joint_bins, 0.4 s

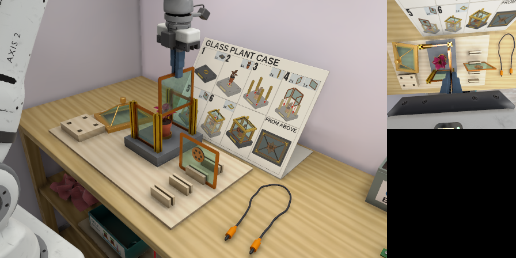R joints -5 26 89 0 66 13, 619 52 263, 0 1 -100, -14 -99 -1, 3. Torso joints 449. Camera -45 -438 563, 73 47 -50, 56 -83 4

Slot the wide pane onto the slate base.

128 143 145 127 96 129 0 128
